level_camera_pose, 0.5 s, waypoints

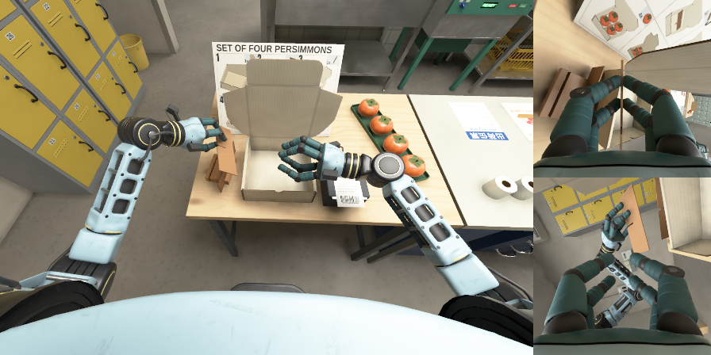R 47 427 312, -97 10 24, 2 95 -31, 19, tips 19 -18 131, 19 18 131, -19 18 131, -19 -18 131. L -140 480 430, 55 63 54, 67 -73 17, 0, tips 19 6 131, 19 -7 131, -19 -7 131, -19 6 131. Base. Camera 635, 0 86 51, 100 0 0
R512607328403510524502595469019t500500500i500500500m500500500r500500500 L465620358555563554567427517000t500500500i500500500m500500500r500500500 B500500500

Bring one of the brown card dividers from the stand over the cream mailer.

L472617355565541564531409528000t500485492i500522487m500522487r500478487
